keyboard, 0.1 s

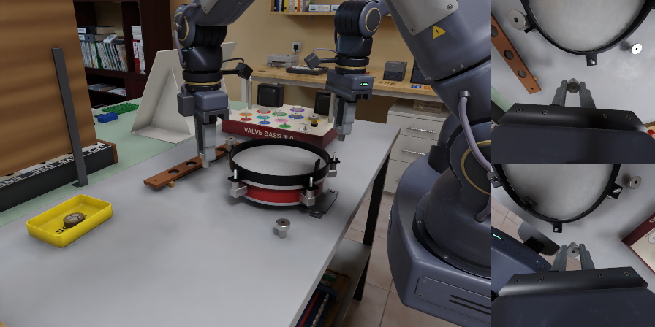R 219 235 742, -1 100 1, -27 -1 96, 23. L -73 247 617, 1 100 0, 48 0 -88, 23. Base. Camera 369, 0 40 91, 100 -1 0

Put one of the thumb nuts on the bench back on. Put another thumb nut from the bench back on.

R> a5 s10 q4 x8 L> d8 r4 s2 q12 x9
